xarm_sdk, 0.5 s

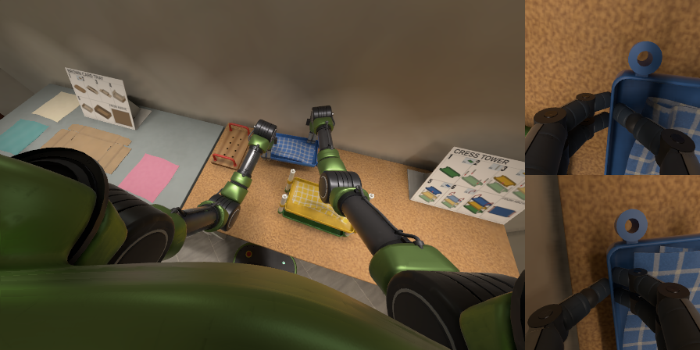R 754 -105 103, -5 -3 -100, -100 0 5, 0, tips 0 -9 144, 12 6 146, -12 6 146. L 592 101 104, -15 -3 -99, 99 0 -15, 0, tips 0 8 145, 12 -7 146, -12 -7 146. Base. Camera 99 14 863, 45 10 -89, 22 -97 0
right.set_servo_cartesian([753.5, -105.2, 103.5, 176.9, -1.7, -89.7])
right.set_gripper_position(0)
right.move_thumb(0.0, -8.6, 144.4)
right.move_index(11.5, 5.8, 145.9)
right.move_middle(-11.5, 5.8, 146.0)
left.set_servo_cartesian([591.9, 100.7, 104.1, -171.4, 1.8, 90.1])
left.set_gripper_position(0)
left.move_thumb(0.0, 7.5, 144.6)
left.move_index(11.5, -7.0, 146.0)
left.move_middle(-11.5, -6.8, 146.3)
base.move(0.0, 0.0, 0.0)

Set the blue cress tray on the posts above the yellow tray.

right.set_servo_cartesian([752.8, -104.7, 157.2, 176.9, -1.7, -89.7])
right.move_thumb(0.0, 7.5, 136.4)
right.move_index(11.5, -7.4, 139.6)
right.move_middle(-11.5, -7.8, 139.4)
left.set_servo_cartesian([592.2, 100.4, 157.8, -171.4, 1.8, 90.1])
left.move_thumb(0.0, -9.8, 136.0)
left.move_index(11.5, 6.0, 139.5)
left.move_middle(-11.5, 7.5, 139.0)
